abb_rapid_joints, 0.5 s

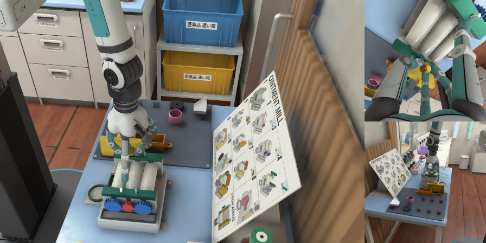R joints 29 52 113 0 15 166, 452 -218 122, 0 0 -100, -96 26 0, 20, tips 0 -18 147, 95 -31 143, 11 14 147, -10 15 147, -89 -29 145. Torso joints 929. Base. Camera 617 -831 776, -4 75 -66, 100 8 4
MoveAbsJ [29.2,52.1,112.6,0.4,15.0,165.7], vmax, fine, tool0;
g_MoveTo 20.1;
Set_thumb [0.0,-17.9,146.7];
Set_index [94.6,-30.8,143.4];
Set_middle [11.2,14.4,146.8];
Set_ring [-10.5,14.7,146.5];
Set_little [-89.1,-28.9,145.3];
Set_torso [929.4];
Set_base [0.0,0.0,0.0];

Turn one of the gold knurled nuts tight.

MoveAbsJ [29.2,52.3,112.4,0.4,15.2,130.4], vmax, fine, tool0;
g_MoveTo 24.0;
Set_thumb [0.0,-19.9,146.9];
Set_index [96.3,-31.4,142.7];
Set_middle [12.7,16.6,147.0];
Set_ring [-11.2,16.2,146.7];
Set_little [-90.6,-29.4,144.8];
